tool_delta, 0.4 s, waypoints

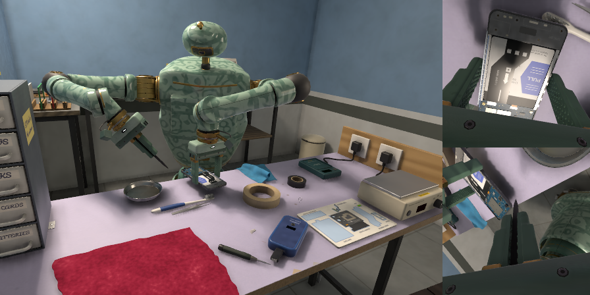R -203 313 786, 67 74 6, -74 67 2, 5. L -28 376 763, 0 100 -1, -78 -1 -63, 74. Base. Camera 419, 2 34 94, 100 -5 0

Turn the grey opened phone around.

R500500500500500500495 L497489500500500439497
